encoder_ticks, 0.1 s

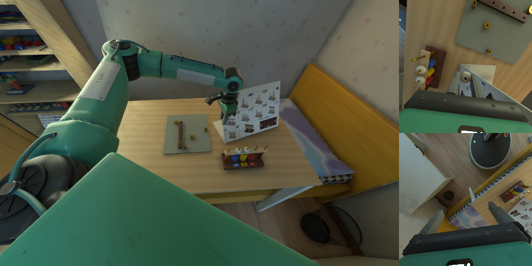R joints 7 113 20 120 -56 100 -144, 376 -418 463, 0 0 -100, 0 100 0, 110. L joints 97 34 -105 100 94 -79 15, 587 138 187, 0 1 -100, 76 65 0, 25. Torso joints 671. Base. Head 27 51. Camera 123 33 656, 56 29 -78, 45 -89 0
2130,3333,2278,3412,1411,3191,407,110,3154,2433,857,3183,3117,1147,2221,25,671,0,0,2048,2354,2627

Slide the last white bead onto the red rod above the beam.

2131,3331,2277,3414,1411,3192,408,110,3152,2356,869,3145,3128,1147,2223,0,672,0,0,2048,2352,2627
